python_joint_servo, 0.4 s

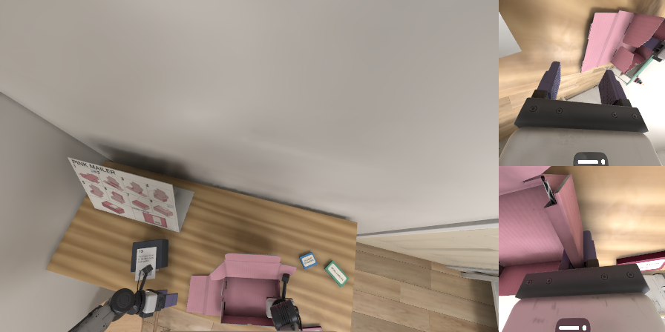R joints -46 -5 -14 94 -18 -51 21, 14 -109 32, 0 0 -100, -5 -100 0, 9. L joints -38 46 -26 89 93 -37 -31, 37 305 67, -4 -64 -76, -4 -76 65, 65. Torso joints 734. Base. Head 0 69. Camera 216 0 977, 36 0 -93, 0 -100 0
right.servo_j([-0.804, -0.096, -0.253, 1.649, -0.321, -0.897, 0.365])
right.gripper.move(0.009)
left.servo_j([-0.667, 0.795, -0.461, 1.557, 1.629, -0.650, -0.545])
left.gripper.move(0.065)
torso.move(0.734)
base.move(0.000, 0.000, 0.000)
head.move(0.000, 1.200)

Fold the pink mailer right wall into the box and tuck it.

right.servo_j([-0.795, -0.095, -0.251, 1.629, -0.318, -0.885, 0.367])
right.gripper.move(0.006)
head.move(-0.002, 1.200)
